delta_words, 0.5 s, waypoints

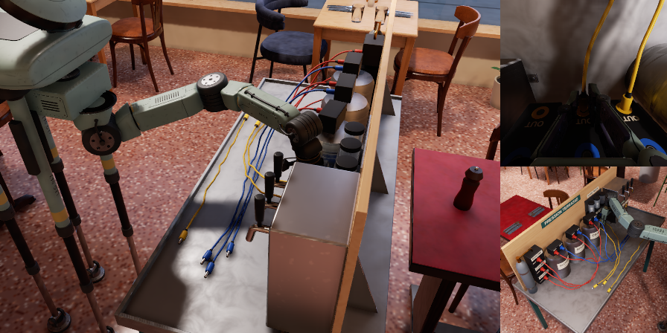R 180 821 895, 21 98 0, 30 -7 95, 15. Base. Camera 922, 0 62 79, 100 0 0

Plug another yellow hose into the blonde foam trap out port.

R right 13 near 4 tipnear 1 tipright 2 close 15 B500500500
